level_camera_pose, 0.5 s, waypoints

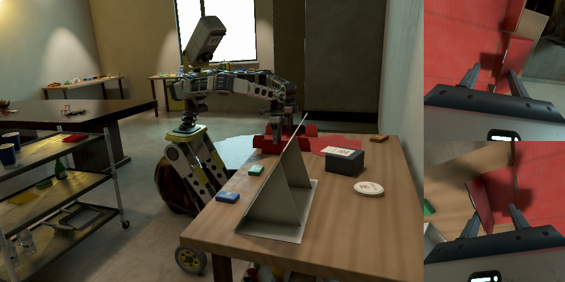R 274 471 1445, -5 99 -10, 43 11 90, 60. L 395 472 1698, 5 99 10, 43 -11 90, 61. Base. Camera 537, -2 30 96, 100 8 0
R569618611495599490543511590060 L599618674505599510543489590061 B500500500

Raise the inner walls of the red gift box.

R570620614497600494543507590060 L598620672503600506543493590060
